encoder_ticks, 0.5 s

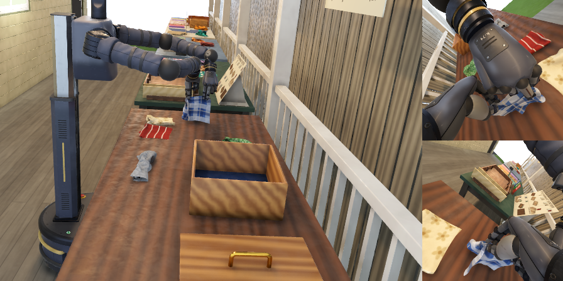R joints 78 22 -89 92 93 -49 -24, 494 67 140, 2 6 -100, 3 100 6, 0, tips 14 39 125, 23 50 125, 6 50 125, -10 43 56, -22 42 51. L joints 83 27 -91 71 113 -64 -55, 582 65 140, -3 8 -100, 3 100 8, 0, tips 12 -37 125, 24 -48 125, 6 -52 126, -10 -43 56, -22 -42 51. Torso joints 696. Base. Camera 325 -2143 686, 13 93 -33, 99 -11 8
2931,2303,1038,3095,3104,1493,1772,0,14,39,125,23,50,125,6,50,125,-10,43,56,-22,42,51,2992,2351,1008,2854,3329,1321,1428,0,12,-37,125,24,-48,125,6,-52,126,-10,-43,56,-22,-42,51,696,0,0,2048

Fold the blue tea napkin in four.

2887,2276,1091,3077,3124,1560,1737,0,17,58,117,21,43,122,5,41,121,-10,43,56,-21,41,51,3050,2367,975,2870,3278,1242,1471,0,17,-57,118,21,-39,121,5,-42,121,-11,-43,56,-21,-42,51,696,0,0,2048
